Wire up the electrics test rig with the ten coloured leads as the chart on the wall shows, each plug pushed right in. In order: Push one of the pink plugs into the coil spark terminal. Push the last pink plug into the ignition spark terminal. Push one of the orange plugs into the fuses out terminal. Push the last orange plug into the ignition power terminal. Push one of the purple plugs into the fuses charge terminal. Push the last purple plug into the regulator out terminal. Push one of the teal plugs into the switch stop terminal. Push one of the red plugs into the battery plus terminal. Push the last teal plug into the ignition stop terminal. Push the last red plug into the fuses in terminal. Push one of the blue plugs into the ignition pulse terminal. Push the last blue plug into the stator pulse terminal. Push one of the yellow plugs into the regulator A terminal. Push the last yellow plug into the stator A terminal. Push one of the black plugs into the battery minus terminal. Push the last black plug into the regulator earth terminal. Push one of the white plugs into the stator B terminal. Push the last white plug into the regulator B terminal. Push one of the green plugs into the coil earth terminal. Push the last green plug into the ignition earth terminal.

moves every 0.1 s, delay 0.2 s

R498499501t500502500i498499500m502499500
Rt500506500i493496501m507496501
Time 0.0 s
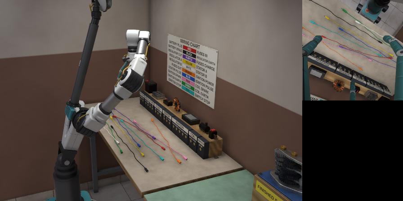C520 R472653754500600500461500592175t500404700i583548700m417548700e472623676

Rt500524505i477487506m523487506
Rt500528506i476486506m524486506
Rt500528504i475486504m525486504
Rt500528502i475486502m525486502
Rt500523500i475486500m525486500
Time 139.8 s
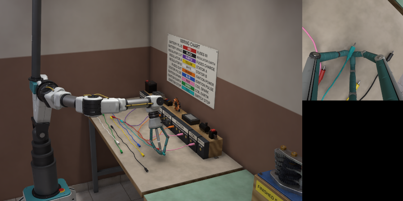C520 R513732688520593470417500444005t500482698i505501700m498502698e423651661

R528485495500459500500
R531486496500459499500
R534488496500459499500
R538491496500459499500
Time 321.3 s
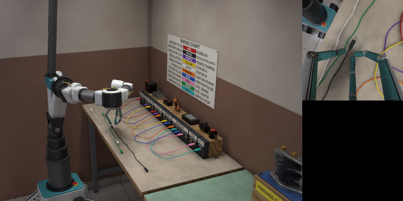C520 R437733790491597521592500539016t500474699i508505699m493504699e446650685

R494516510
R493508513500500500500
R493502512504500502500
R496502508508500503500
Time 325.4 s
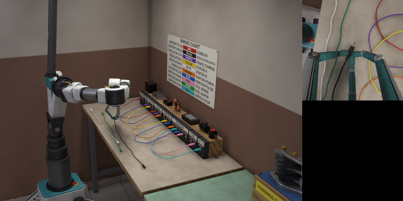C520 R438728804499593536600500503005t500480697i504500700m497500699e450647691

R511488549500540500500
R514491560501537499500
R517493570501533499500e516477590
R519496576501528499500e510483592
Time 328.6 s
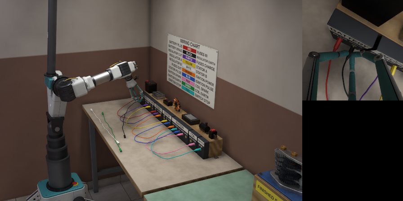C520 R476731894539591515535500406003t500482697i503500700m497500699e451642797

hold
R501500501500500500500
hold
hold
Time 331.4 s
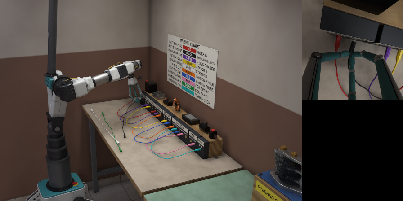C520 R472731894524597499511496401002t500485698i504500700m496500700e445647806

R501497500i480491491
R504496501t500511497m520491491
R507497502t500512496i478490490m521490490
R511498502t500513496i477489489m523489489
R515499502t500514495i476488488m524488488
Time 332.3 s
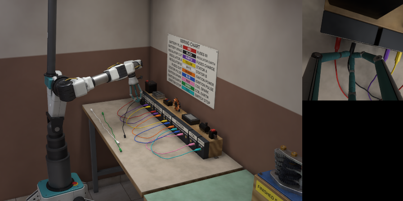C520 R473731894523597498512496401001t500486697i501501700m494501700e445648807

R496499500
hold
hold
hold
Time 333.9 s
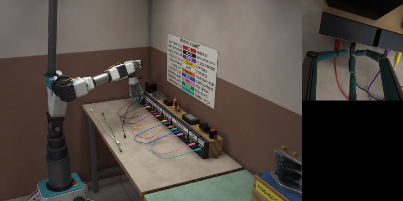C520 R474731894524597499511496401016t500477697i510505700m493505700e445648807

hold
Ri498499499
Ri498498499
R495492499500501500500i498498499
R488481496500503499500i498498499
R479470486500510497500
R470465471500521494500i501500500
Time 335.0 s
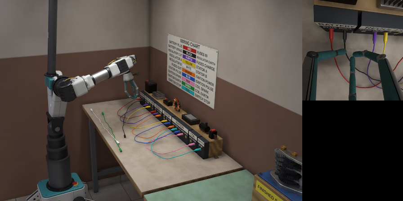C520 R465720884529596494488497401015t500474699i507504699m493504699e446638802

R489501415499528499500
R489502415499528499500
R489502415499528499500
R490503416499528499500
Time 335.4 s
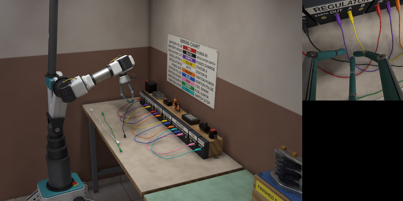C520 R461720858528595485458498409016t500473699i508504700m493504699e454629785

R490502416499528499500
R490502416498528499500e510494440
R490503416498528500500e507495437
R490504417498528500500
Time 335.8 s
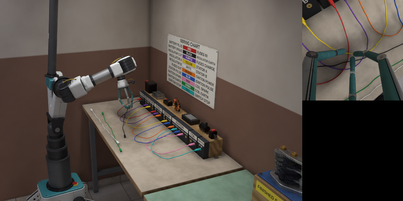C520 R458721830524595477432499427016t500473699i508504700m493504699e459626766

R490507417499528499500
R492508418499528499500
R492510418498527499500
R492511419498527499500e492513426
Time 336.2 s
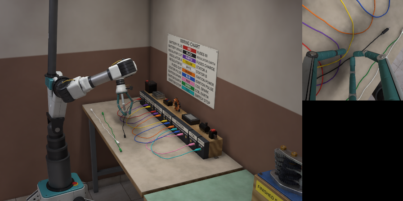C520 R454722802516594470413500451016t500473699i508504700m493504699e461624745

R492511427498524499500e489514432
R493510441498520500500e489515442
R494507459499514500500e490512459
R496504478
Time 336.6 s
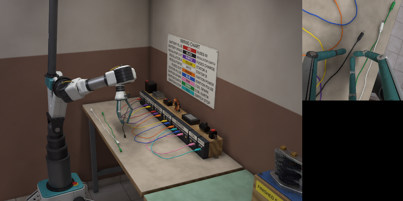C520 R452726777508594466402500478016t500473699i508504700m493504699e459628721

hold
hold
hold
R501508494499499500500e501513491
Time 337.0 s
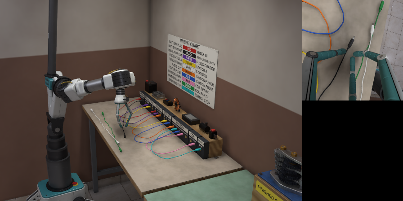C520 R451728768505594465401500487016t500473699i508504700m493504699e456630711

R504517486e500523483
R505528480499498500500e500529480
R506532479e499529480
R503530485
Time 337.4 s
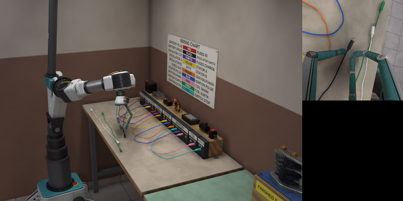C520 R452731766505593464401500487016t500473699i508504700m493504699e456633710

R501524492e502524491
R500515498e501520495
hold
R499502500m498501501
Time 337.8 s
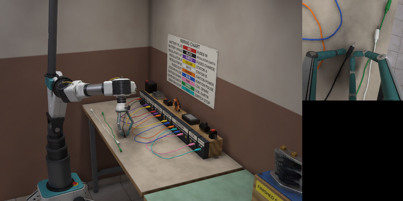C520 R453741761505593464401500485016t500473699i508504700m493504699e457641705

Rt500500501m495502503
Rm493502503
Rm492502503
Rt500505500i495498500m502498501
hold
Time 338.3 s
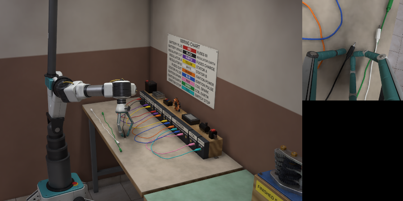C520 R453741761505593464401500485015t500473700i508504700m495504698e457644704

Rt500506500i495498500
Rt500505500m502499501
Rt500505500
Rt500501500m500499500
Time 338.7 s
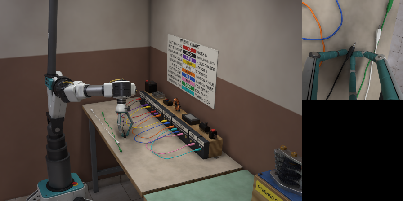C520 R453741761506593464401500485009t500478700i506503701m497502699e457644704

Rt500510497i484492493m511493495
Rt500520493i473486486m522486488
R499495500t500527489i465481479m531482481
R499482501500499500500t500525490
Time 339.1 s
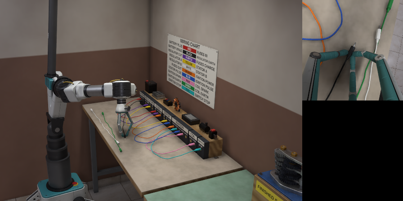C520 R453741761506593464401500485006t500480699i505501700m497502699e457644704

R499470505500494500500t500524491i466482480m530482482
R499463512500485500500t500516496i474486487m522486489
R499466519500476500500t500515496i475487487m521487489
R500474525499468500500e503482517
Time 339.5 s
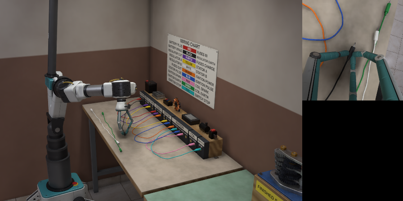C520 R453736762507593464402500482004t500483698i505502700m498502699e456643703

R500481528499463500500t500516495e504484518
R501486530500461500500e503486515
R502487530500460500500e501487512
R502488530500460500500t500518494i473486486m523486488
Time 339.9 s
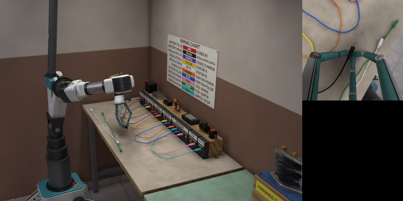C520 R455728770518593468414500450005t500482698i505501700m498502699e457637708

R504488534500460499500t500520493i470484484m526484486
R505488541501460500500t500523492i467483481m529483483
R507490551501462500500t500516495i475487487m521487489
R509492563501465500500
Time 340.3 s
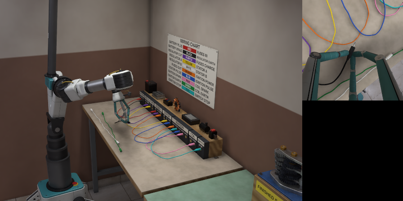C520 R457725780530593479444500417004t500482698i505501700m498502699e458632713

R510495572500470500500e510493547
R511498578500475499500e510494555
R511499580501479499500e508497558
R511499580501481499500t500519494i472485485m524485487e506501558
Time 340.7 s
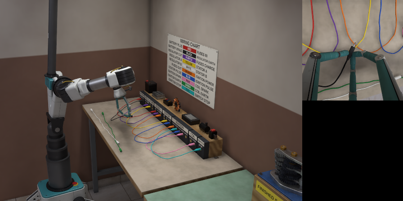C520 R461722801535593492479500402005t500482698i505502700m498502699e460630724

R511500579501482500500t500517494i473486486m523486488e504505556
R511499579501482500500t500520493i470484483m526484485e502507554
R511500579501482500500t500522492i467483481m529483483e500510555
R511499580501482500500t500524491i466482480m530482482e498510554
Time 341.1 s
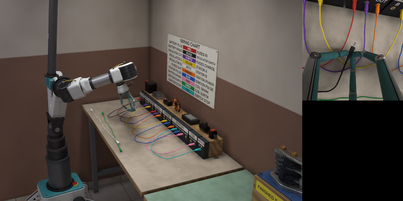C520 R465723827536593499500499400004t500482698i505502700m498502699e463629744

R511500580501482499500
R511500580501482499500t500523492
R513504576501483499500
R516508569501485500500
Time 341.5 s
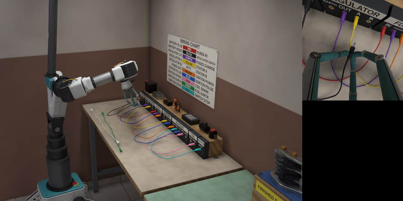C520 R469723853535593507520499402004t500483698i505502700m498502699e462632763

R519514554501489500500
R521519536
R517518519501497499500
R511511508t500520493i470484483m526484485
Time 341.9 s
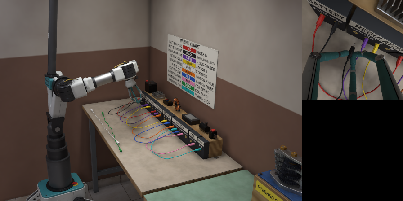C520 R474726875533593512535499406004t500483698i505502700m498502699e459638779

Rt500515495i475487487m521487489
hold
hold
hold
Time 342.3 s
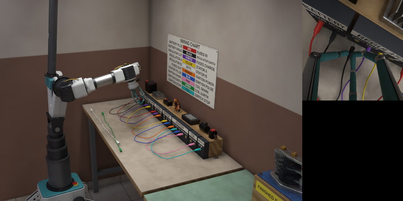C520 R478730878534593513536500407004t500482698i505502700m498502699e459642782

R500500501500502500500t500518494i473485485m523485487
R502500503500504500500t500519494i471484484m525484486
R505501505500504500500
R508500506500503500500i470484484
R511500506
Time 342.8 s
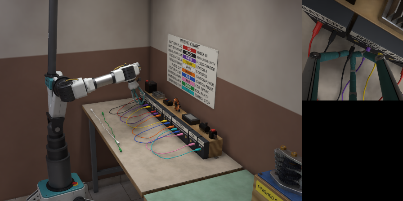C520 R479730879534593512534500406004t500482698i505502700m498502699e459643782

R512500505m526484486
R507501503502501496500t500521493i469483482m528483484
R500503501503500492500t500524491i466481479m532481481
R498502499503500492500t500527490i463479477m535479478
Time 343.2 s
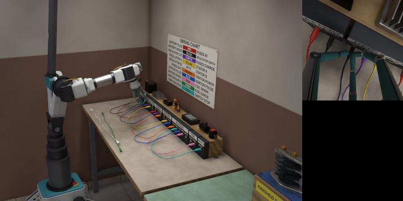C520 R482731880534593512532500405004t500482698i504502700m497502699e458644784

Rt500528489i461478475m537478477
hold
hold
hold
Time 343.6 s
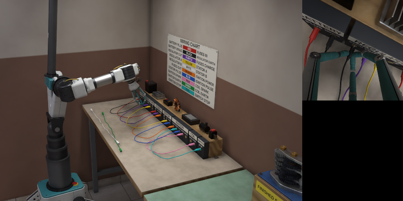C520 R482731880540590514532501405003t500483698i504502700m497502699e458643784

Rt500492500i504503500m495502501
Rt500489500
Rt500488500
Rt500494501i501501500
R498499501t500501501
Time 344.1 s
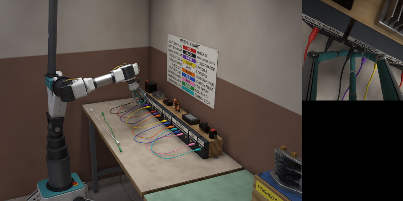C520 R482731880541590514532501405011t500477697i506503700m495503699e458642784

hold
Rt500503501
hold
hold
hold
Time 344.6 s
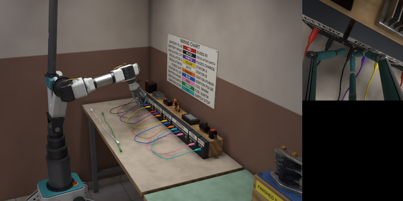C520 R482731880541590514532501405016t500474699i508504700m493504700e458643784

R495498500497507505500t500502501i497498500m503498500
R492498500494513510500t500504501i495497500m505497500
R489497501493518515500t500505500
R489498501493518516500t500506499m501499499
R491498500495513512500t500506500m501500499
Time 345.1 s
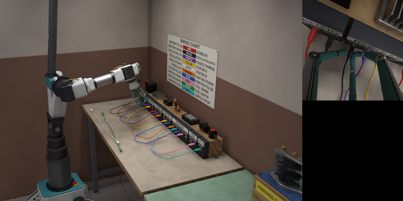C520 R481731880536593508524499403010t500477700i506503700m495503700e458643786

Rt500501500m502499499
R497498500499503502500t500505498i489494495m511495496
Rt500508497i485492493m516492494
Rt500509497i484492493m516492494
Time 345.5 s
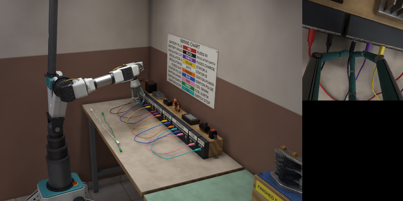C520 R478731879524597499511496401006t500482700i505502700m495502700e455647792

Rt500506498i486494495m514494495
Rt500507498i484493494m515493494
Rt500509497i482492492m517492492
R500498500m518492492
R501497501t500510497
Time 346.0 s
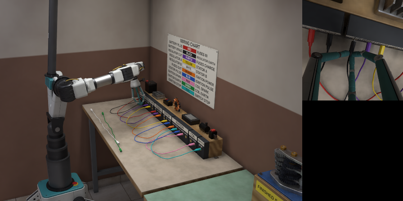C520 R478731879524597499511496401003t500484698i504500700m496500700e455647792

R504497501i481492491m519492492
R507497502t500511497i480491491m520491491
R511498503t500512496i479489490m522490490
R515498503t500513495i477488488m524489488
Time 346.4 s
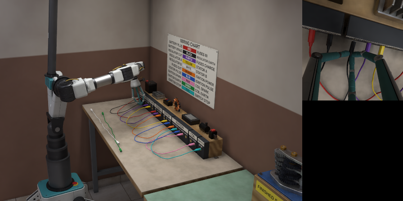C520 R478731879524597499511496401002t500485698i503500700m496500700e455647792

R517499502m525488488
R517499501
R507500500
R498499500
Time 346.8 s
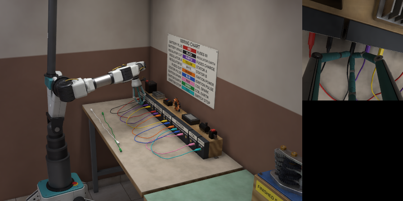C520 R480731880523597498512496401001t500487697i501502700m494502700e455647793

R496499500
hold
hold
hold
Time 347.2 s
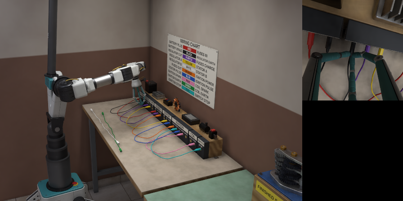C520 R480731880524597499511496401001t500487697i502501700m495501700e455647793

hold
Rt500495499i504503499m497503499
Rt500496499
Rt500496499i504502500
Rt500493500
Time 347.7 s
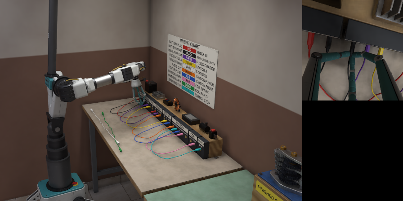C520 R480731880524597499511496401003t500486697i504502700m495502700e455647793

Rt500494501i503501501
Rt500497501i504500501
Rt500500501i505500501
Ri503499500
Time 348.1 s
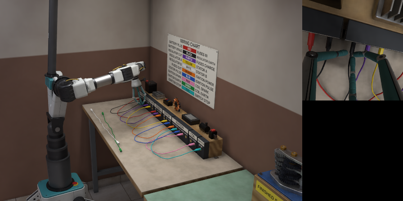C520 R480731880524597499511496401013t500478696i507505700m493504699e455647793

Ri500499499
Ri497500499
hold
Ri496499499
Ri498499500
hold
Rt500496502
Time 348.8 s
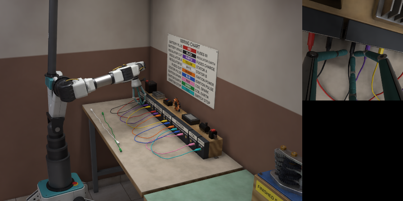C520 R480731880524597499511496401014t500478697i508505699m493504699e455647793

Ri499499500
Rt500497502i499498500
Ri499498499
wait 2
Ri500498499
Ri501499499
Ri502499500
hold
Ri501499502
hold
Ri500499501
Ri499499500
R498497500i499499499
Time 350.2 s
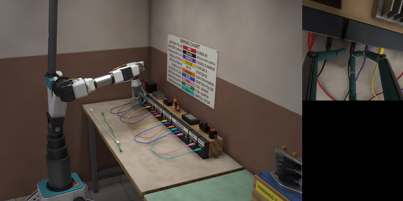C520 R480731880524597499511496401016t500473700i508504701m493504699e455647793

R492487498500501500500i499499498
R485476493500504499500
R473467479500512496500i500500499
R465466463500520493500i501501500e503465478
R465475445500524494500i501501501e508466464
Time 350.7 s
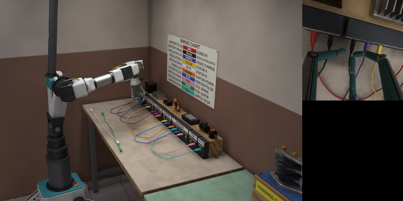C520 R477727879524597498508496400015t500473700i507503699m493504699e455645792

R470486431500523496500
R475495423500522498500
R477500419500520499500
R478502419499520499500
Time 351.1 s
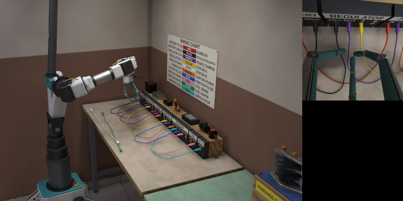C520 R467719861530595493484497401016t500473700i508504699m493504699e457634782

R478502419499520499500
R479502419499520499500
R479502419499520499500e505495442
R479502419499520500500e502496441
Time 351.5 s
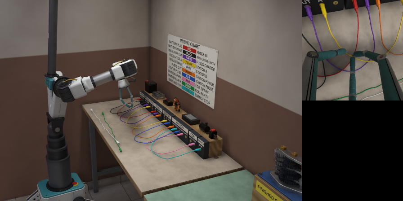C520 R460720835529595487463498407016t500473700i508504700m493504699e461630763

R478502420499520500500
R478502420499520500500
R478504420499520499500
R479505421499519499500
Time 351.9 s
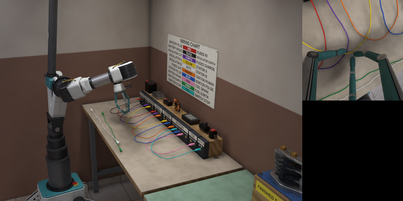C520 R454721808526595481443499418016t500473700i508504700m493504699e462628744

R479506421499519499500e487511431
R479507421499519499500e482513428
R479508421498520499500
R480509423498519499500
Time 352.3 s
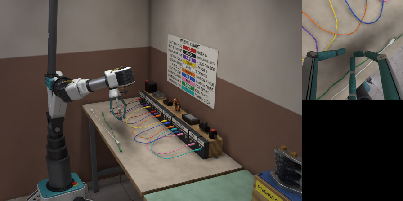C520 R447723782523594476427500431016t500473700i508504700m493504699e460631722

R481510426498519499500
R483510437499516499500
R486507451499512499500
R491504471499507500500
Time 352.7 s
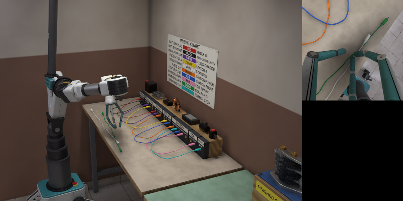C520 R441726757518594470414500448016t500473700i508504700m493504699e452637698

hold
hold
hold
R498499501
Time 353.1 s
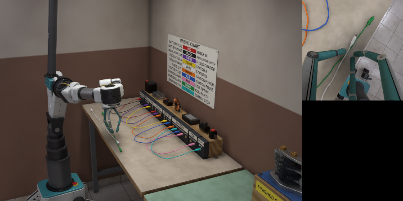C520 R438728747516594469410500456016t500473700i508504700m493504699e444645685

hold
R502502495501500501500
R510506484505500502500
R520511470508500504500
R527516459512500505500
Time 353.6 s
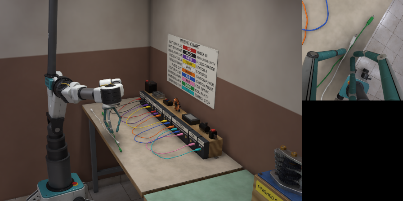C520 R438728746516594468410500456016t500473700i508504700m493504699e444645684

R531519452513500506500
R532521450513500506500
R526522457511499505500
R515523472
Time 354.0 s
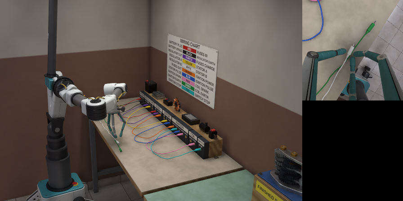C520 R446733736510597479410500456016t500473700i508504700m493504699e423662664

R502519488
R491512499
R485504507
R484501513m499501501
